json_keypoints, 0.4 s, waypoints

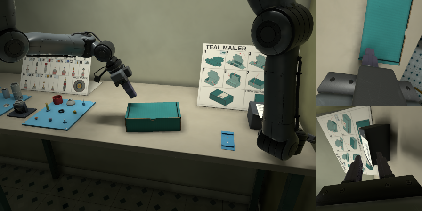R 96 -529 84, 93 -27 -25, -24 7 -97, 36. L 301 -23 116, -4 -45 -89, -100 8 0, 0. Base. Camera -628 -66 543, 89 -6 -46, -8 -100 -2
{"right": {"points": [-15.7, -496.1, 114.7, 102.5, -530.8, 111.4, 88.8, -526.9, 57.2]}, "left": {"points": [305.2, 31.7, 223.3, 291.0, -22.2, 116.5, 310.9, -23.7, 116.5]}, "base": [0.0, 0.0, 0.000]}

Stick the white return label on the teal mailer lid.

{"right": {"points": [9.4, -503.1, 113.8, 127.6, -537.8, 110.0, 113.7, -533.9, 55.9]}, "left": {"points": [305.3, 31.6, 223.2, 291.1, -22.2, 116.5, 311.0, -23.8, 116.4]}}
